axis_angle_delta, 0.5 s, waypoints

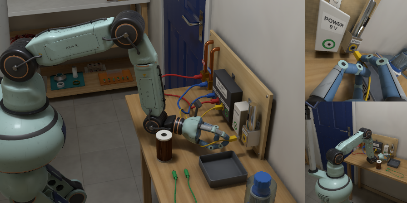R 565 -352 74, 77 -63 -6, -63 -77 -4, 27, tips 0 26 111, 9 17 145, -10 17 146. Base. Camera -37 -1307 920, 28 80 -53, 93 -35 -3

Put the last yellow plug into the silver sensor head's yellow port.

position: 0.3 -0.1 -0.4; rotation: -0.16 0.06 0.98 0.3; gripper: 2.5; thumb: 0.0 0.0 -0.1; index: -0.3 -0.1 -0.1; middle: 0.3 0.0 -0.1
base: 0.0 0.0 0.0
